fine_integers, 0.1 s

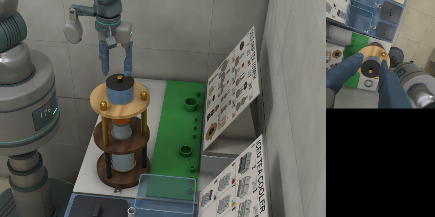R 502 -120 464, -5 -1 -100, -95 -29 6, 45. Base. Camera 1070 -1076 1213, -30 72 -63, 92 40 2
50216,-11993,46368,24925,-18400,-543,4477,0,0,0

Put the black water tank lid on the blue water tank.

51221,-17237,47033,24873,-18374,-512,4477,1,8,0
